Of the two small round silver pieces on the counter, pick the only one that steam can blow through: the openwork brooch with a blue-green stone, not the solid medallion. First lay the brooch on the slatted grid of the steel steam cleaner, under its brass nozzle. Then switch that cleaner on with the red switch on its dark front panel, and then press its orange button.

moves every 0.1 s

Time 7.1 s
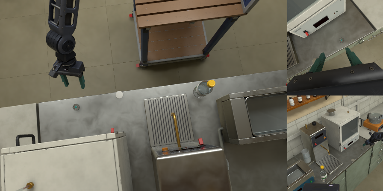C581 R423738300500583444401508512066e463620432

R473548472490479507500
R475545473491480506500
R478539477492483505500
R484528484494487504500
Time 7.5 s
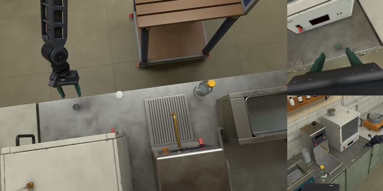C581 R416752291508578438401502490066e441638430

R491515491496493502497
hold
hold
R500501500500500500500
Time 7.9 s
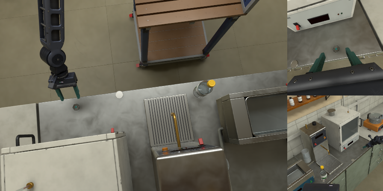C581 R414755290509576436401500485064e435644430

R501500500
hold
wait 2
R500502499
R501511494
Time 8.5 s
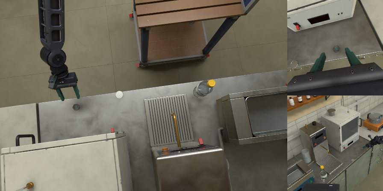C581 R414755289509576436401500485063e435644430

R501522488
R502534482
R502539480
R502535481
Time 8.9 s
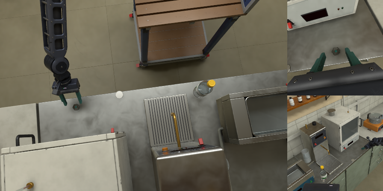C581 R415766284510577436401500485063e433650424

R503527484
R501518488
R502514491
hold
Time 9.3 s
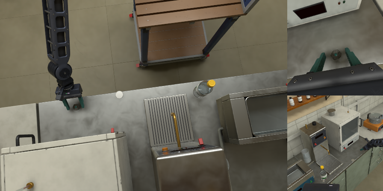C581 R416772280510577436401500485063e432656419

R500504498
hold
R500500500500500500497
hold
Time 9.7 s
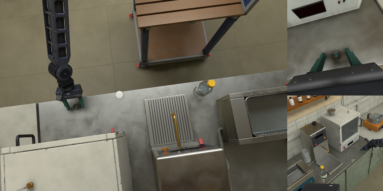C581 R416773280510577436401500485063e432657418

hold
R500500500500500500497
hold
R500500500500500500497
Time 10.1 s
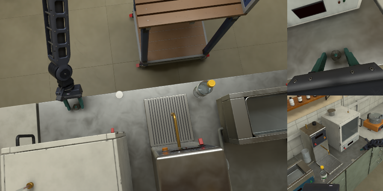C581 R416773280510577436401500485054e432657418

hold
R500500500500500500497
hold
R500500500500500500497
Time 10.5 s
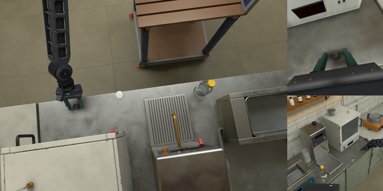C581 R416773280510577436401500485048e432657418

hold
R500499500500500500497
hold
R500499500500500500497
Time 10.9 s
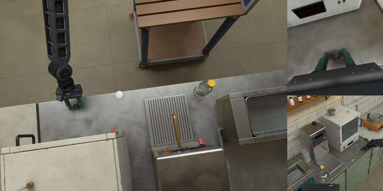C581 R416773280510577436401500485042e432657418

R500500500
R500500500500500500497
hold
R500500500500500500497
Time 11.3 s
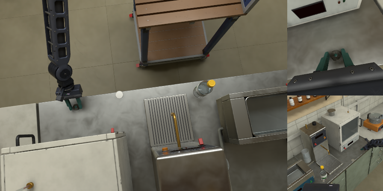C581 R416773280510577436401500485036e432657418

hold
R500500500500500500497
hold
R500500500500500500497
hold
R500500500500500500497
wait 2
R501484500e509487501
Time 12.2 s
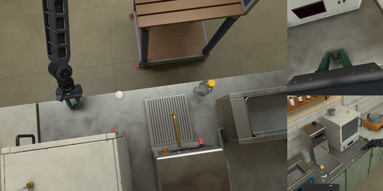C581 R416773280510577436401500485033e432657418

R504468500e516477503
R518457499e524467504
R534459497e529465502
R552473496e532468497
